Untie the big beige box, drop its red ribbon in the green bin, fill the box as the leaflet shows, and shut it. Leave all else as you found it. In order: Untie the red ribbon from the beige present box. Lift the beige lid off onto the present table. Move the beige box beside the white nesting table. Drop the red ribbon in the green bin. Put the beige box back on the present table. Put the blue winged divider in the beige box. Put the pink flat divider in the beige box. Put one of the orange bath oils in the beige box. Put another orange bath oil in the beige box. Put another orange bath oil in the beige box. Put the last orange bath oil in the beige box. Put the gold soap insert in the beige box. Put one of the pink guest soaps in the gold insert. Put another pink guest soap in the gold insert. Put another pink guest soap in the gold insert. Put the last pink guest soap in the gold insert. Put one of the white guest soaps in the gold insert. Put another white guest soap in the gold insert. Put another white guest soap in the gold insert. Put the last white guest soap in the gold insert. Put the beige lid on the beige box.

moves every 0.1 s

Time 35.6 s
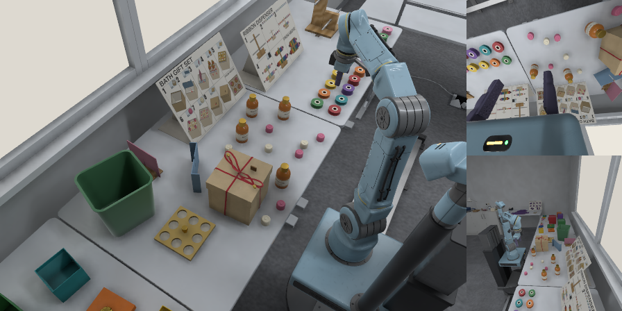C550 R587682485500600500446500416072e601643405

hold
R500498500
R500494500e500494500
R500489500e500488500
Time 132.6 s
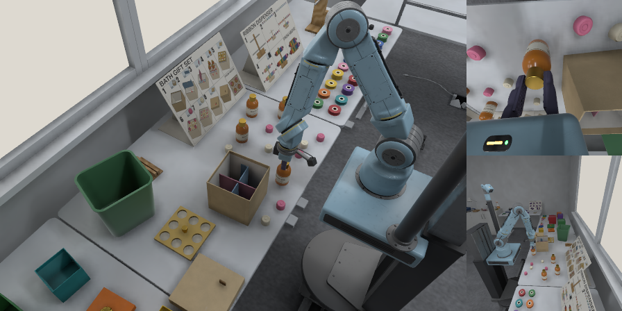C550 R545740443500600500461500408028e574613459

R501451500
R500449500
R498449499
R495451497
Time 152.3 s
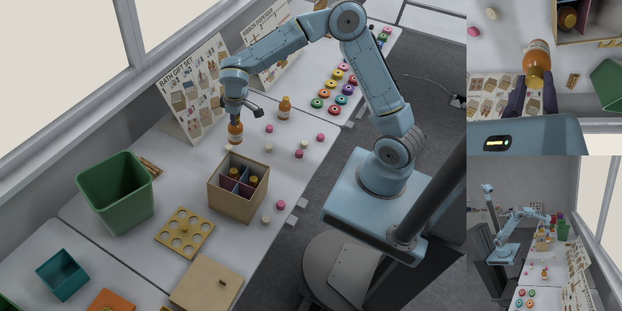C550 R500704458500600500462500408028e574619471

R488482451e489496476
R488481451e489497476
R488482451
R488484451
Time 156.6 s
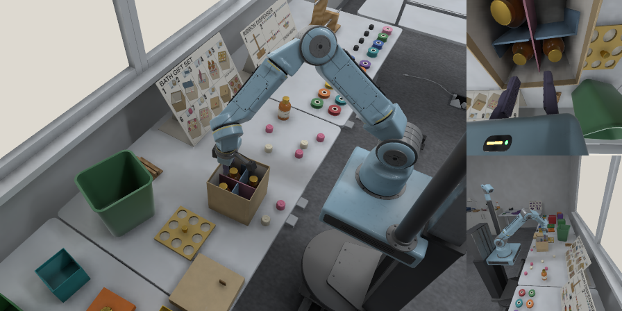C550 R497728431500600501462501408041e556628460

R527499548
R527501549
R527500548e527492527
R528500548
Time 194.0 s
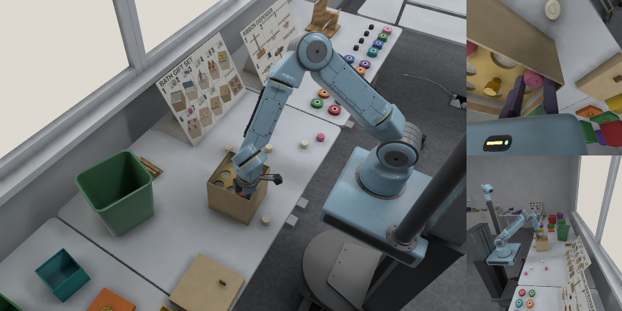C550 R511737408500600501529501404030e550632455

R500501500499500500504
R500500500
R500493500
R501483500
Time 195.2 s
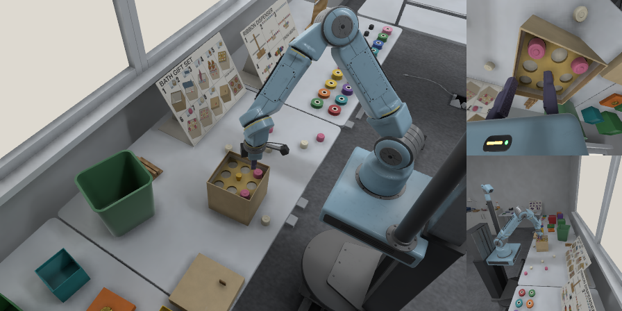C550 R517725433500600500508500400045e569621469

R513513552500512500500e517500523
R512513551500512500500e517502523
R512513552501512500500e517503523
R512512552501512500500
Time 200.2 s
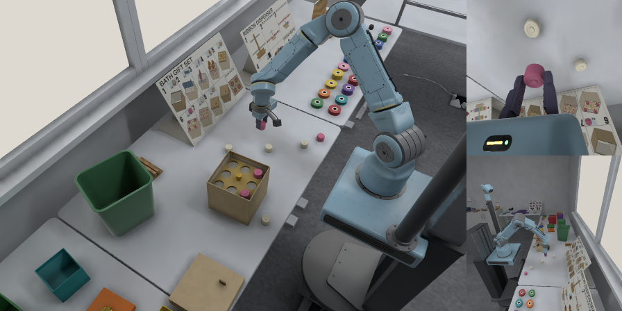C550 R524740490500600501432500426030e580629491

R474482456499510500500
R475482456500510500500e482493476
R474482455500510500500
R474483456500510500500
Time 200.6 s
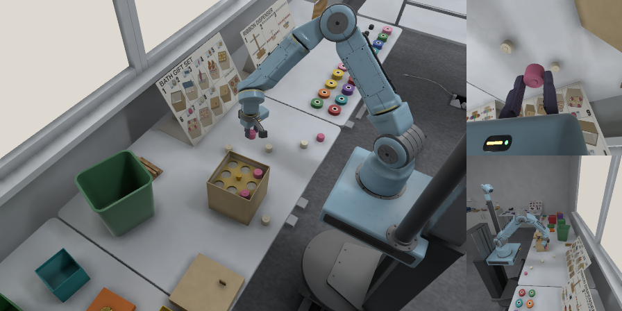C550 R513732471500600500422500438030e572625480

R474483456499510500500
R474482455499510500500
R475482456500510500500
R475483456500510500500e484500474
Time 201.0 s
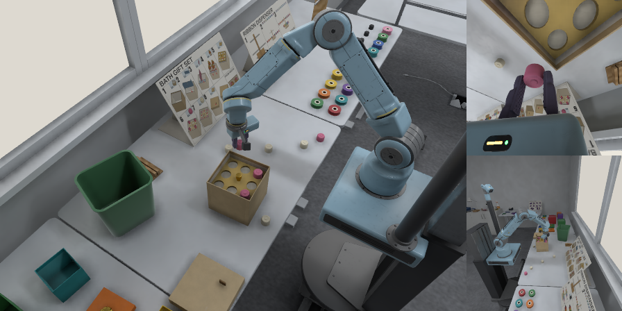C550 R502725452500600500413500451030e565624468

R475483456500510500500e484503476
R475483456500510500500
R476487458500511501500
R477493461500512501500
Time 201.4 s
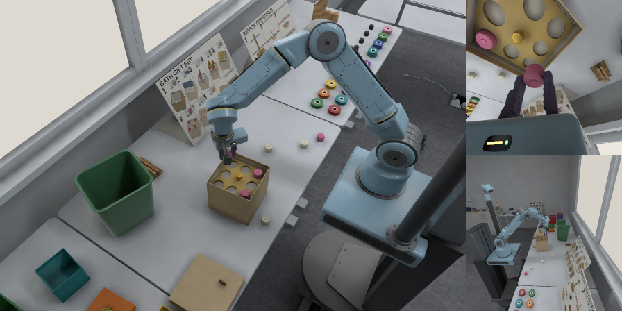C550 R491718432500600500406500465030e557625456

R482511469499508500500
R486526477
R492528487
R497520496e490511501
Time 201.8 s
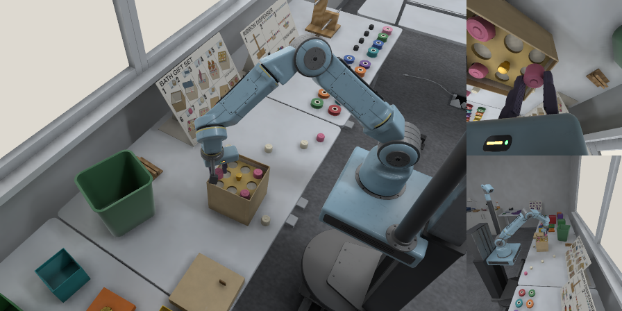C550 R485726422501600500404500472030e549632449

R501511500e496506503
Re499502501
hold
R500500500
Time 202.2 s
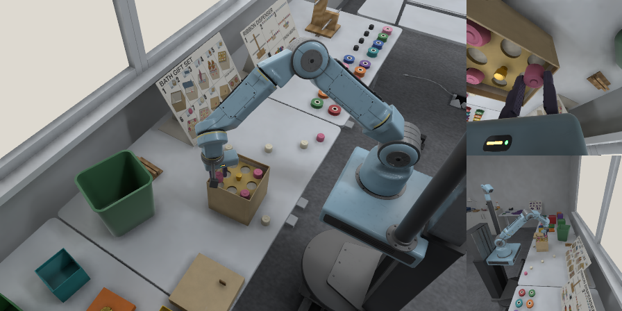C550 R485728422500600500404500472030e548633450

hold
hold
hold
R500503500
R500507500
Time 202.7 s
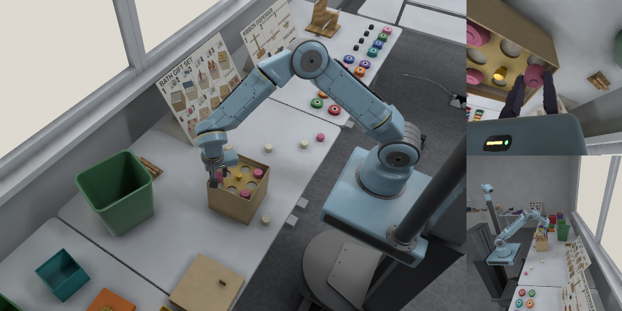C550 R485729422500600500404500472030e548634450

R501512500
R500514500
R500513499
R500511499
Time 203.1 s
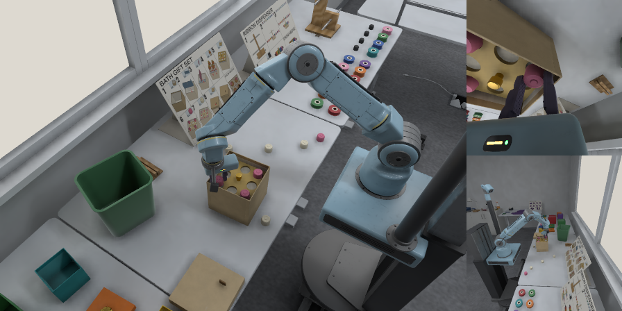C550 R485735422500600500404500472030e546636450

R500509500
R500507501
hold
R500501500
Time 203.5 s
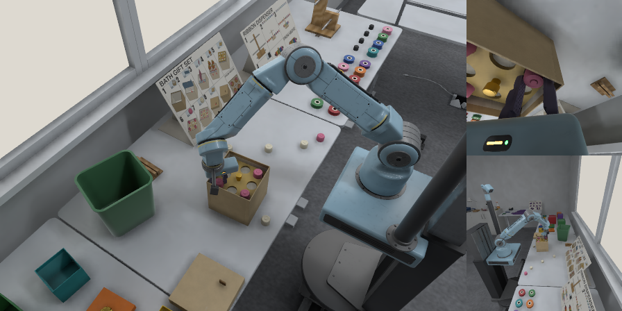C550 R485737422500600500404500472030e545638450

hold
hold
R500501500500500500510
R500501500500500500504
hold
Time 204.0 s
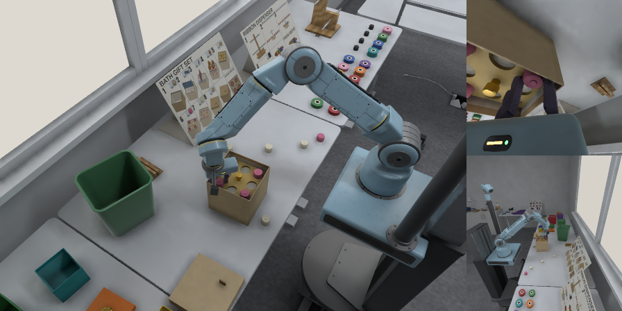C550 R485738422500600500404500472034e544638450

hold
R500496500
R499489500
R499476500
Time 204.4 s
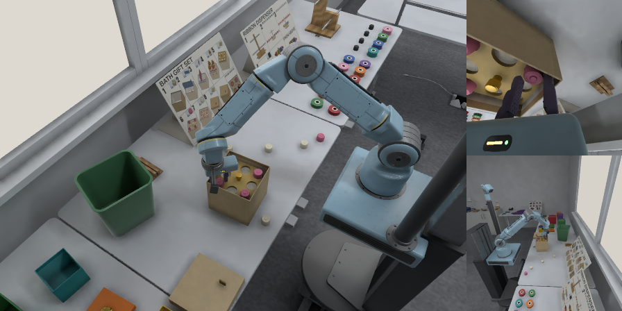C550 R485734422500600500404500472034e545637450

R500461500e514482502
R506455504500500500511e520477504
R516461513500501500500e526473507
R527476522500504500500e529474512
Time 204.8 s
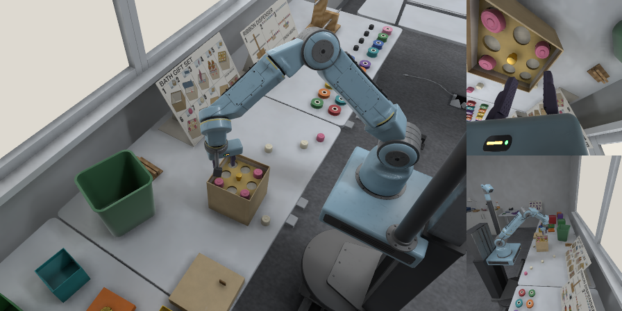C550 R489717426500600500404500473045e554627451

R535496529500508500500e529478515
R539510532500509500500e526483516
R540515533500508500500
R541515534500508500500
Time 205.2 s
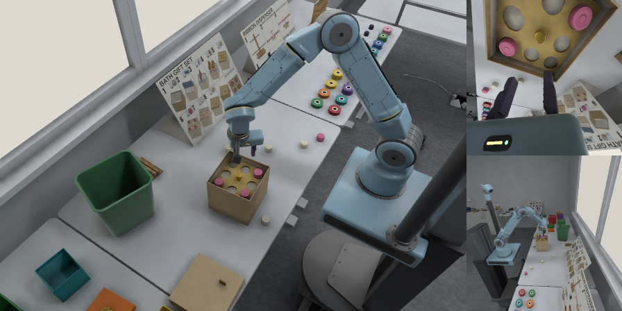C550 R506721440499600500401499486045e566619458

R540515533500508499500
R540515532500507499500
R541516533500507500500e520493514
R541516534500508500500e519494515
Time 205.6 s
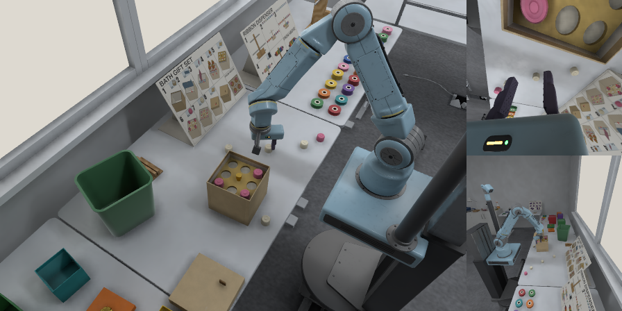C550 R524728454500600500400500497045e575614463

R539515533500508499500e517495513
R539515532500507499500e516497513
R540515533500507500500e516498514
R541515533500508500500e515499514
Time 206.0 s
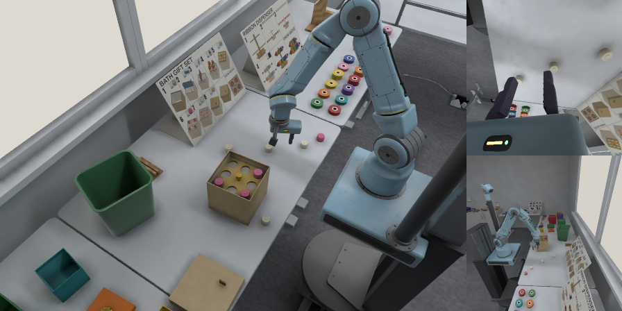C550 R542734468500600500400500509045e582613469

R541515533500508500500e514500515
R540515533501508500500e513502516
R540515534501508499500e513504517
R540515533500508499500e513505518
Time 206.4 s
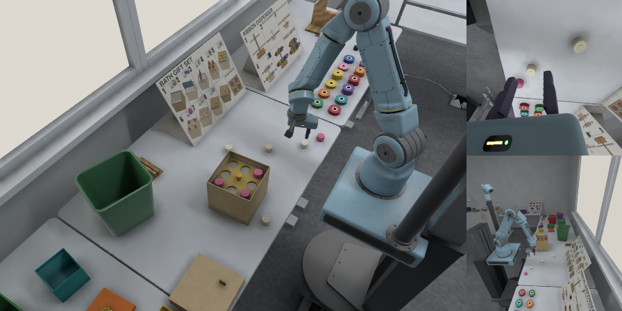C550 R559741483500600500402500521045e589613477

R541515533500507500500
R541515533500507500500
R541516533500508500500
R539516533500508500500
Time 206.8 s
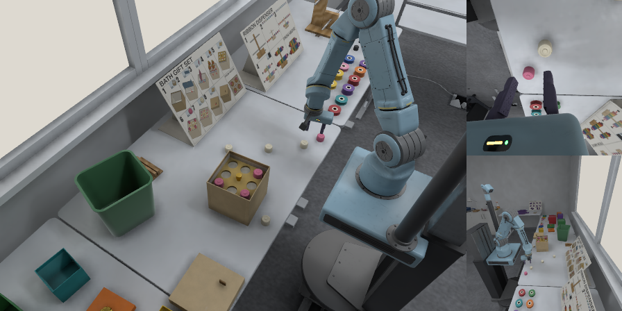C550 R577748497500600499405500532045e595617486

R537515531500508499500
R529514524501506499500
R516515513501503500500
R505513505
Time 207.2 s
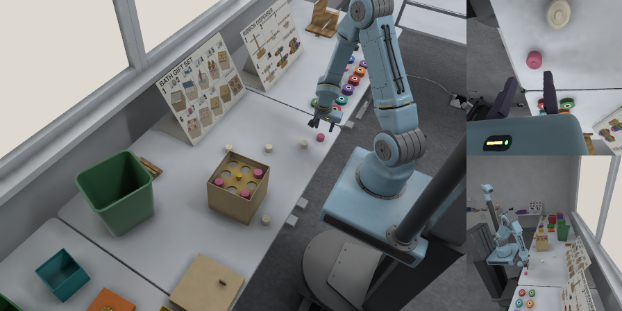C550 R587754505500600500408500538045e599622494

R501507502
hold
hold
hold
hold
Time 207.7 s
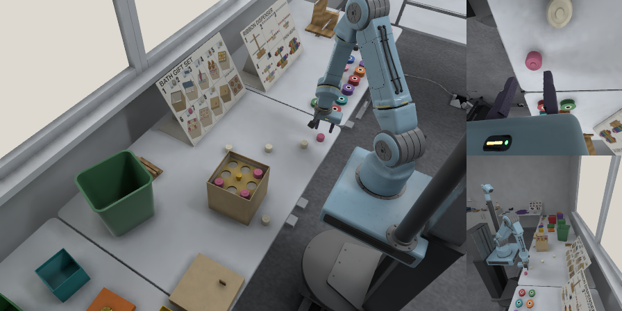C550 R587755505500600500408500538045e597624495

R500505500
R500511499
R500517499
R500520499
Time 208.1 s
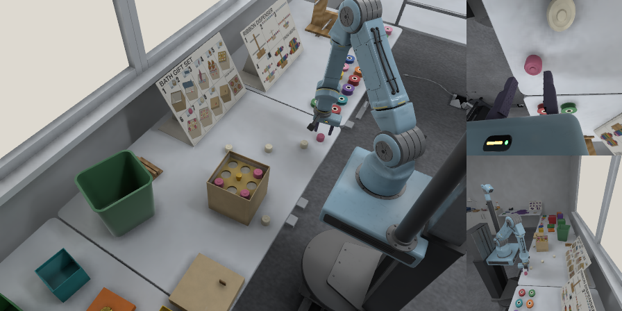C550 R587760505500600500408500538045e591627496

R501518499
R501513499
R502508499
R503505499
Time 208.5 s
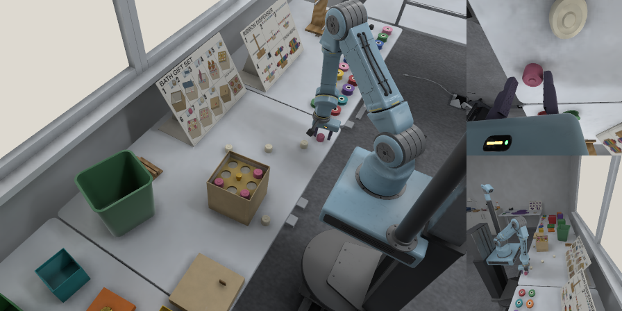C550 R588766505500600500408500538045e584633498

R502502499
hold
hold
R500500500500500500460
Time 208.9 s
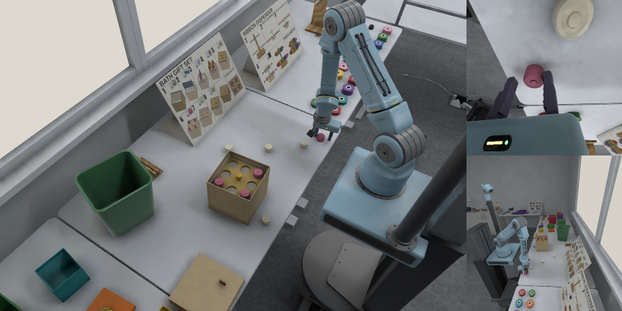C550 R589766505500600500408500538045e583634498

R500500500500500500460
R500500500500500500460
R500500500500500500464
hold
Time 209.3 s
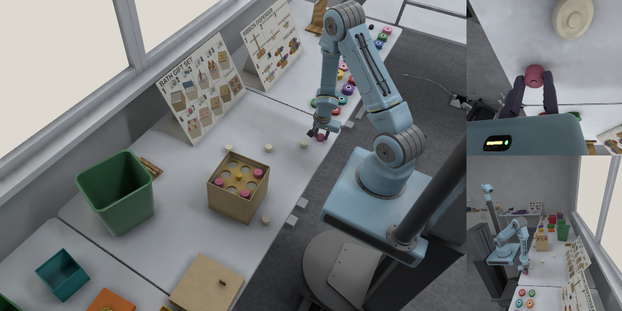C550 R588766504500600500408500538031e583634498

hold
hold
hold
R499492500
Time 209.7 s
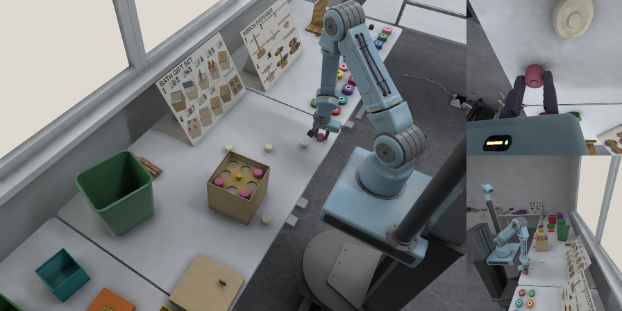C550 R588766504500600500408500538030e583634498

R496483498500501500500
R484479489500504500500
R471479481500508500500
R461479475499511500500
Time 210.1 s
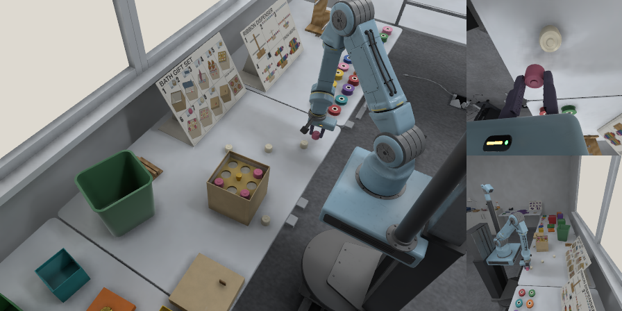C550 R579757499500600500411500546030e585626492

R458479473499512500500
R458479473500512500500e492485474
R457479473500512500500e493486475
R457479473500512501500e493488475
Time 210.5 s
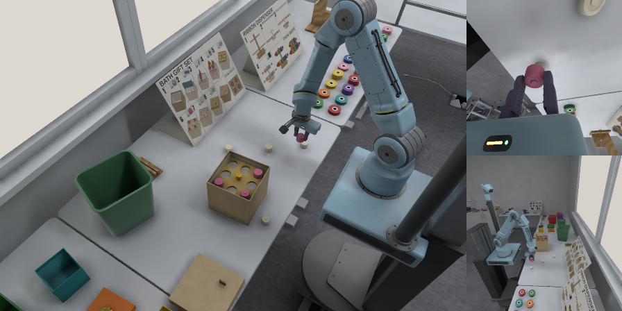C550 R561748487501600500421500562030e582619480

R456479472500513501500e492490474
R457480472500513500500e491491474
R458480473499512500500e490493475
R457479473499512501500e490494476
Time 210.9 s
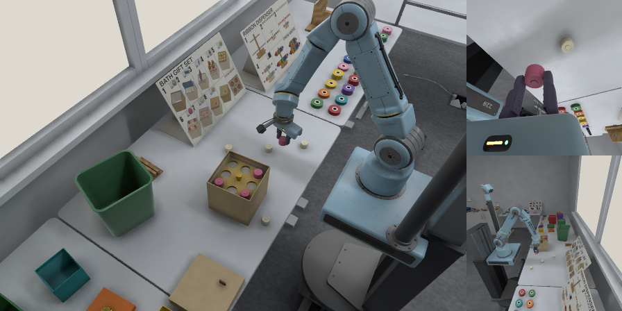C550 R542739475500600500435500576030e578615468

R456479472500512501500e490496477
R457479473500512500500
R458479473500512500500
R457479473500512500500
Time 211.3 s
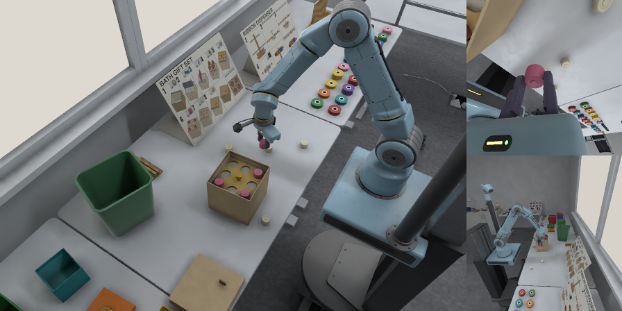C550 R523729463500600500450500587030e573613458

R457480473500512500500
R458480474500512501500
R459482474500512501500
R465495477500510500500
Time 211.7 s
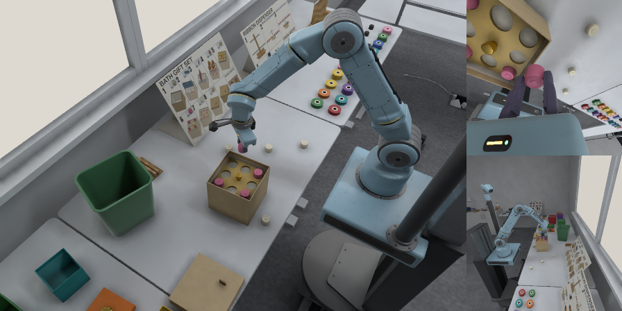C550 R507722453500600500465500594030e567615449

R473509483500508500500
R484516490e483514499
R494517497
R499511501
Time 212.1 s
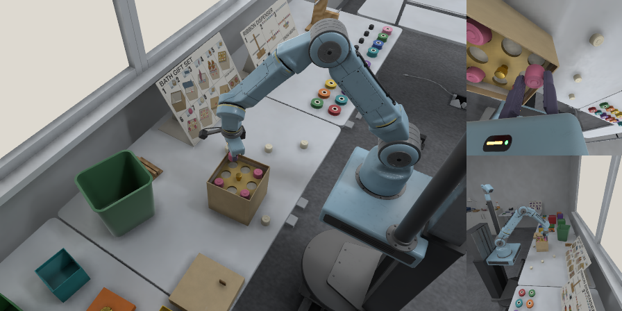C550 R499728449500600500472500596030e559621447

R500504500
hold
hold
hold
R500503499
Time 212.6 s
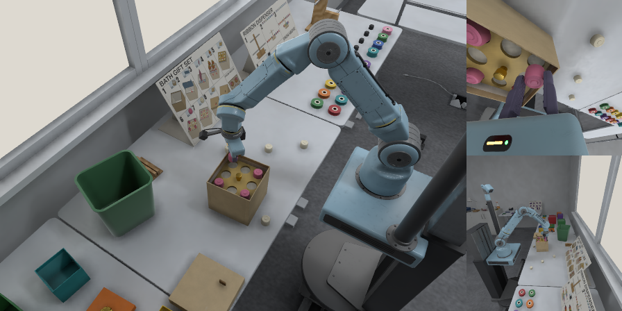C550 R499728448500600500472500596030e559621447

R500508499
R500512499
R500514500
R500514500
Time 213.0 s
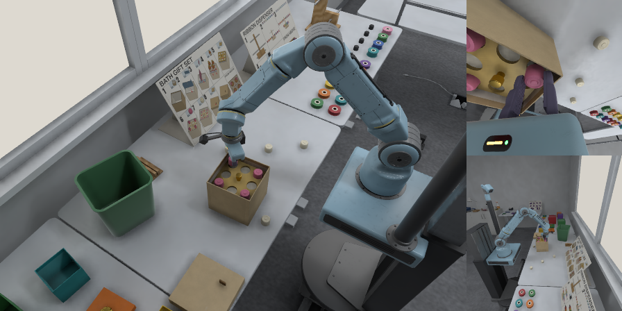C550 R499733448500600500472500596030e556623447

R500511500
R500508500
R500507500
hold
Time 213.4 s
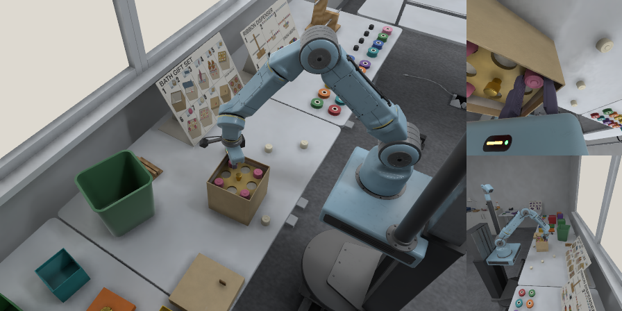C550 R499737448500600500472500596030e554625447

R500501500
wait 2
R500501500500500500510
R500501500500500500504
hold
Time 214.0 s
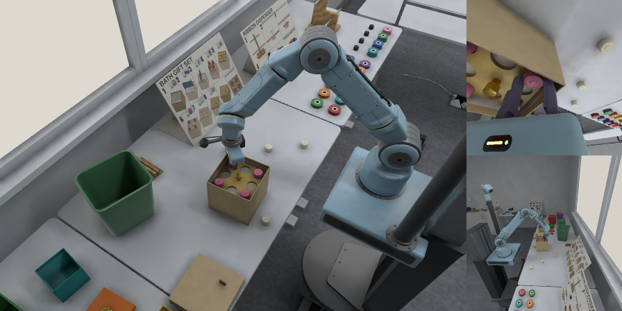C550 R499737448500600500472500596034e554626447

hold
R500496501
R500490501
R500478501
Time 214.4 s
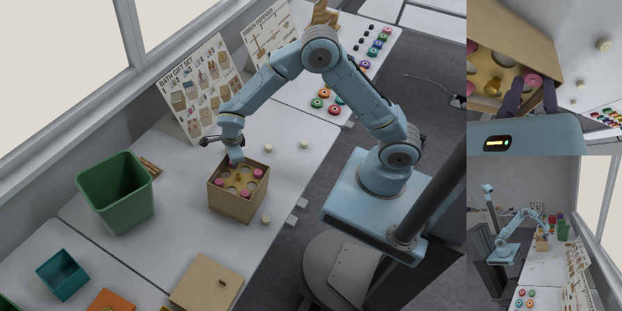C550 R499735448500600500472500596034e555624447

R500466500
R499460506500500500511
R498463516500499500500
R497481528500497500500e509496516
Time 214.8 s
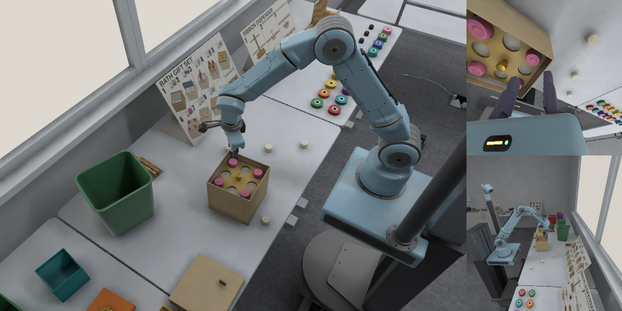C550 R499720451500600500471500596046e563618447

R496506536500495500500
R495524541500495500500
R495530542500495499500
R495530541500495500500
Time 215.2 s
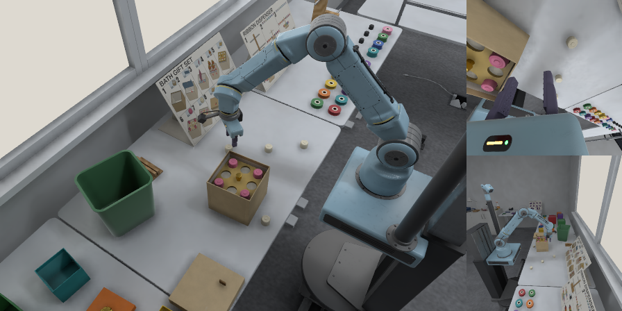C550 R497725466500600500465500594045e559624458

R495530541500494500500
R495530540500494500500
R495531539500494500500
R496534532501495501500e491528526
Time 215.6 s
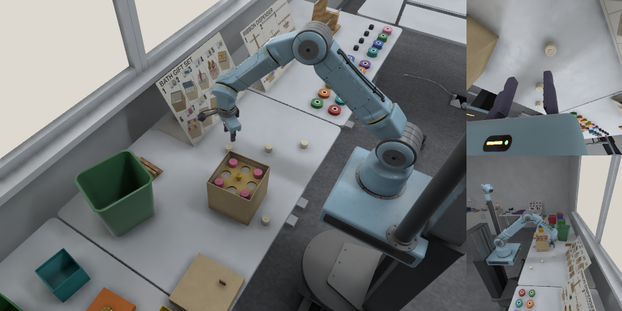C550 R495740486501600499456501590045e554635470

R498538523
R499534513
R499525505500500500500
R499513501
